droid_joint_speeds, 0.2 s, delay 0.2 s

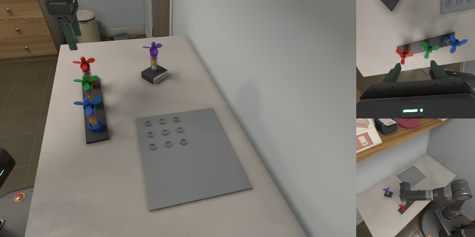R joints -62 26 80 0 74 50, 343 391 236, 0 0 -100, 21 -98 0, 80. Torso joints 400. Base. Camera 670 -244 573, 1 69 -72, 100 4 5

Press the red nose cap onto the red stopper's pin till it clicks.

[0.01, 0.00, 0.00, 0.00, 0.00, -0.01, 0.27, 0.000, 0.000, 0.000, 0.00]
